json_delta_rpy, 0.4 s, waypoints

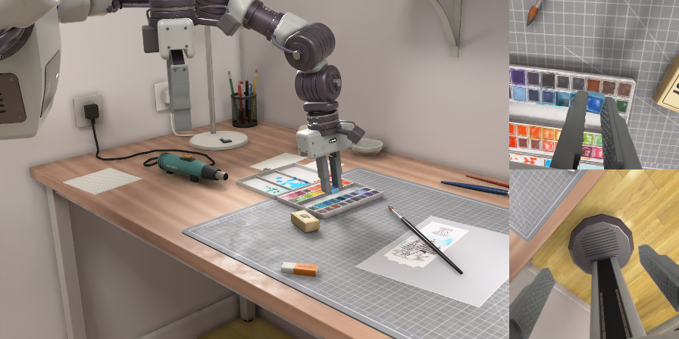R 308 -17 295, 0 0 -100, 0 -100 0, 104. L 622 239 46, 12 -6 -99, -94 -34 -9, 17. Camera 258 -948 511, 16 93 -32, 98 -18 -3

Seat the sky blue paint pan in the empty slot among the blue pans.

{"right": {"position": {"x": 0.4, "y": 0.4, "z": 0.4}, "rotation": {"roll": 0.1, "pitch": -0.1, "yaw": 0.0}}, "left": {"position": {"x": 32.1, "y": 36.8, "z": -22.1}, "rotation": {"roll": -0.6, "pitch": -1.8, "yaw": 8.6}, "grip": 0.12}}
